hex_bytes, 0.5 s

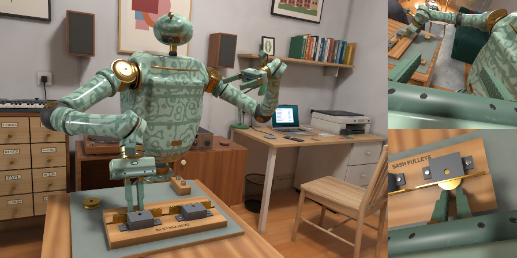R -120 350 639, 20 88 -44, -91 0 -41, 15. L 160 44 1090, -86 33 -40, -45 -10 89, 110. Camera 403, 2 21 98, 100 -8 0

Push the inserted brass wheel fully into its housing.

8487FE827800800800DDF800800800800800800000
